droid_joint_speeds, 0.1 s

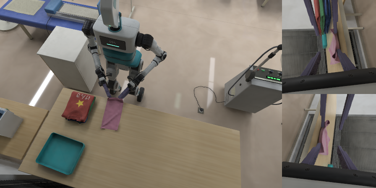R joints -16 14 -31 113 -147 12 -114, 427 23 828, 76 63 -16, 19 2 98, 62. L joints -31 24 -17 120 -151 2 -102, 416 120 829, 88 -45 -15, -19 -3 -98, 62. Torso joints 354. Base. Camera 960 430 2100, -44 -10 -89, -27 96 2

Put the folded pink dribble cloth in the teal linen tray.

[-0.01, 0.02, -0.01, -0.02, 0.01, -0.04, 0.00, 0.55, -0.02, -0.04, 0.00, -0.01, 0.23, 0.00, -0.27, 0.55, -0.001, 0.000, 0.000, 0.00]
